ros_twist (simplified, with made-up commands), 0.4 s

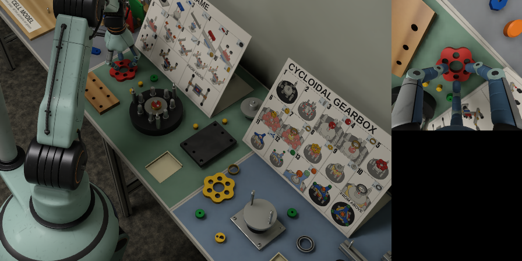R 374 369 43, 0 -1 -100, 99 17 0, 39, tips 0 -27 146, 24 13 146, -24 14 146. Base. Camera -164 -708 1265, 37 46 -81, 78 -62 0

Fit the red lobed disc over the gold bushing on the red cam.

twist: {linear: {x: -0.004, y: 0.004, z: -0.033}, angular: {x: 0.00, y: 0.00, z: 0.00}}
gripper: {position: 0.040}
thumb: {thumb_x: 0.000, thumb_y: -0.002, thumb_z: 0.000}
index: {index_x: 0.001, index_y: 0.003, index_z: 0.000}
middle: {middle_x: -0.003, middle_y: 0.002, middle_z: 0.000}
cmd_vel: {linear: {x: 0.000, y: 0.000}, angular: {z: 0.000}}
